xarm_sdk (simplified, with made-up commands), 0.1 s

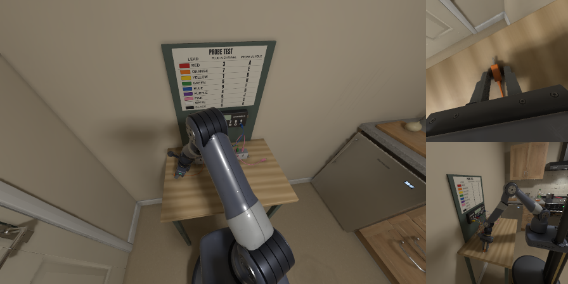R 508 290 876, 7 43 -90, 99 -16 0, 28. Base. Head -8 45. Camera 22 143 1609, 70 -10 -71, -14 -99 0
arm.set_servo_cartesian([508.5, 290.2, 876.2, -179.9, -25.9, 80.6])
arm.set_gripper_position(215)
base.move(0.0, 0.0, 0.0)
head.move(-7.9, 45.0)

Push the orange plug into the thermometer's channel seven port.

arm.set_servo_cartesian([508.9, 289.8, 875.0, -179.8, -25.9, 80.5])
arm.set_gripper_position(6)
head.move(-7.9, 45.1)
